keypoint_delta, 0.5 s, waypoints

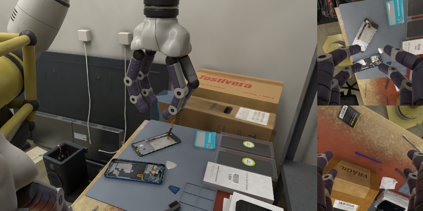R -151 300 94, 0 100 0, -10 0 99, 202, tips 29 -117 235, 29 116 235, -29 116 235, -29 -116 235. L 6 278 579, 0 100 1, 86 1 -50, 62, tips 29 49 235, 29 -38 235, -29 -38 235, -29 38 235. Camera 1204, 0 44 90, 100 -1 0

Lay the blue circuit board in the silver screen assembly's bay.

R500500500500501501500499501 L480560422476499524524501468t500483499i500517498m500517498r500483498
